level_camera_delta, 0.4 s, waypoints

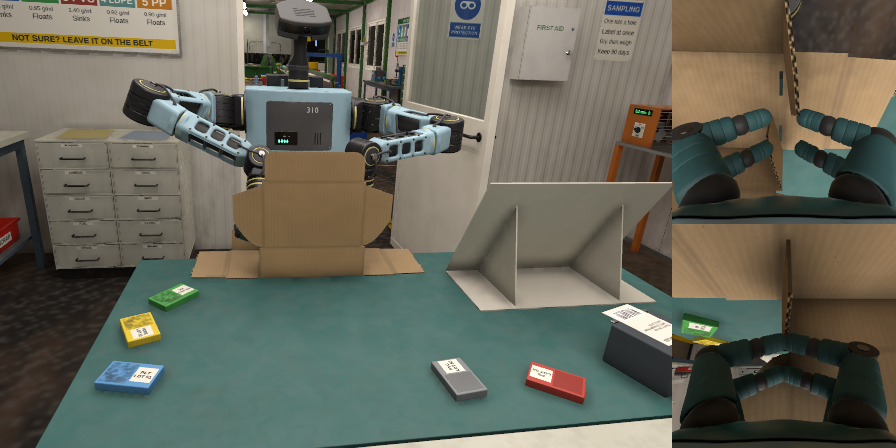R -155 413 985, 12 72 -68, 99 0 16, 0, tips 19 -4 107, 19 6 108, -19 4 107, -19 -5 107. L 72 433 1096, 0 100 1, 99 0 15, 21, tips 18 18 108, 19 -18 108, -19 -18 108, -19 19 108. Base. Camera 1347, 1 34 94, 100 -4 0

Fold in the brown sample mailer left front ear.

R499511499500500500500t500514489i500480479m500482481r500519481 L500520499500500500484t500493497i500508497m500508497r500491496 B500500500
